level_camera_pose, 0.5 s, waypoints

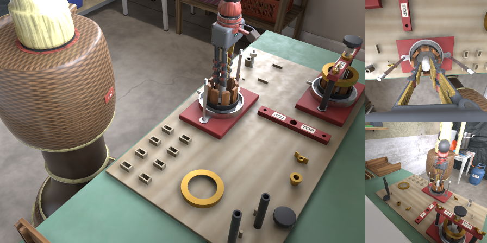R 125 622 859, 0 100 0, -62 0 -79, 23. Camera 1530, 0 69 73, 100 0 0
R531656465500600500438500421023

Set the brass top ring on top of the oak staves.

R531655465500600500439500421034
